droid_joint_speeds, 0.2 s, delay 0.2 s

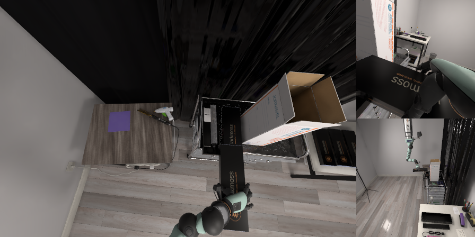R joints 28 -28 129 41 -49 24, 221 -254 89, 42 -10 -90, 2 -99 12, 96, tips 12 -15 121, 27 115 120, 5 107 125, -16 109 121, -44 122 85. Torso joints 498. Base. Camera 256 6 798, 36 4 -93, 11 -99 0

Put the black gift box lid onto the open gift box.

[-0.74, 0.50, -0.35, 0.85, 0.05, -0.22, 0.00, 0.000, 0.000, 0.000, 0.000, 0.000, 0.000, 0.000, 0.000, 0.000, 0.000, 0.000, 0.000, 0.000, 0.000, 0.000, 0.000, 0.000, 0.000, 0.00]
